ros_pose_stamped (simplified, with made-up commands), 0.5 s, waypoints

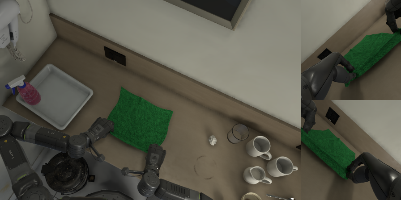R 446 -49 38, 32 7 -95, 92 20 33, 0, tips 16 37 125, 25 47 125, 8 49 127, -10 43 56, -22 42 51. L 446 169 38, 32 -7 -95, -93 20 -32, 0, tips 16 -36 125, 23 -48 125, 8 -49 126, -11 -43 56, -22 -41 51. Camera 168 -90 1258, 38 12 -92, 45 -89 6
right_pose: {position: {x: 0.4463, y: -0.0494, z: 0.0382}, orientation: {x: 0.621, y: 0.766, z: 0.128, w: 0.105}}
right_gripper: {position: 0.0000}
right_thumb: {thumb_x: 0.0158, thumb_y: 0.0370, thumb_z: 0.1250}
right_index: {index_x: 0.0249, index_y: 0.0475, index_z: 0.1248}
right_middle: {middle_x: 0.0083, middle_y: 0.0491, middle_z: 0.1266}
right_ring: {ring_x: -0.0100, ring_y: 0.0432, ring_z: 0.0559}
right_little: {little_x: -0.0219, little_y: 0.0418, little_z: 0.0507}
left_pose: {position: {x: 0.4460, y: 0.1689, z: 0.0376}, orientation: {x: -0.621, y: 0.767, z: -0.130, w: 0.101}}
left_gripper: {position: 0.0000}
left_thumb: {thumb_x: 0.0157, thumb_y: -0.0365, thumb_z: 0.1253}
left_index: {index_x: 0.0234, index_y: -0.0476, index_z: 0.1248}
left_middle: {middle_x: 0.0083, middle_y: -0.0489, middle_z: 0.1264}
left_ring: {ring_x: -0.0105, ring_y: -0.0431, ring_z: 0.0558}
left_little: {little_x: -0.0220, little_y: -0.0415, little_z: 0.0510}

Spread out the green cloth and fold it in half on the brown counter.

right_pose: {position: {x: 0.4387, y: -0.0490, z: 0.0253}, orientation: {x: 0.622, y: 0.767, z: 0.122, w: 0.099}}
right_thumb: {thumb_x: 0.0176, thumb_y: 0.0610, thumb_z: 0.1154}
right_index: {index_x: 0.0204, index_y: 0.0376, index_z: 0.1204}
right_middle: {middle_x: 0.0049, middle_y: 0.0370, middle_z: 0.1194}
right_ring: {ring_x: -0.0104, ring_y: 0.0428, ring_z: 0.0558}
right_little: {little_x: -0.0214, little_y: 0.0416, little_z: 0.0512}
left_pose: {position: {x: 0.4399, y: 0.1692, z: 0.0249}, orientation: {x: -0.621, y: 0.768, z: -0.122, w: 0.098}}
left_gripper: {position: 0.0001}
left_thumb: {thumb_x: 0.0180, thumb_y: -0.0623, thumb_z: 0.1145}
left_index: {index_x: 0.0200, index_y: -0.0365, index_z: 0.1202}
left_middle: {middle_x: 0.0043, middle_y: -0.0361, middle_z: 0.1190}
left_ring: {ring_x: -0.0103, ring_y: -0.0427, ring_z: 0.0558}
left_little: {little_x: -0.0215, little_y: -0.0413, little_z: 0.0513}
